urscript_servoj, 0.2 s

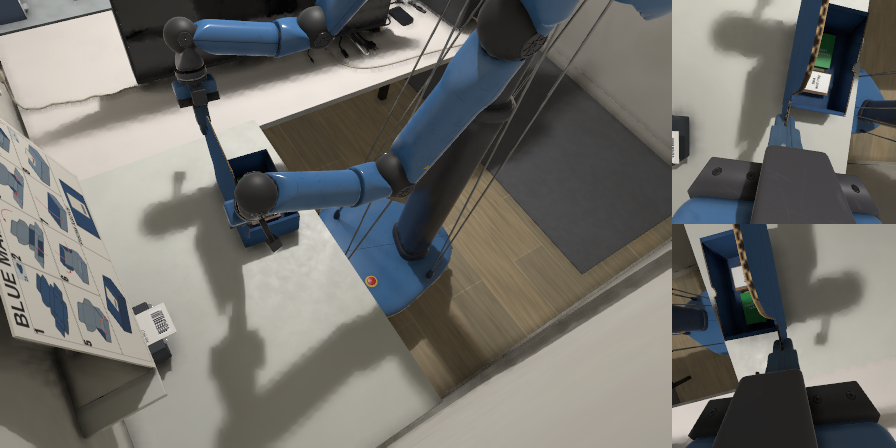R joints -9 32 71 22 -103 -87, 596 -48 987, -8 36 -93, 98 20 0, 2. L joints 12 16 97 23 -110 -81, 534 229 987, 10 -36 -93, -97 -22 -2, 2. Torso joints 782. Base. Camera 554 779 1877, -21 -48 -85, -97 22 11
servoj([-0.1601, 0.5555, 1.2467, 0.3910, -1.8049, -1.5248]) # right
rq_move(250) # right
servoj([0.2134, 0.2750, 1.6878, 0.4076, -1.9123, -1.4149]) # left
rq_move(250) # left
set_torso([0.782])
set_base([0.000, 0.000, 0.0000])

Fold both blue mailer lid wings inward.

servoj([-0.1573, 0.4541, 1.4120, 0.3931, -1.7730, -1.3839]) # right
rq_move(254) # right
servoj([0.2082, 0.1931, 1.7998, 0.3943, -1.8589, -1.2697]) # left
rq_move(255) # left
set_base([0.000, 0.000, 0.0001])
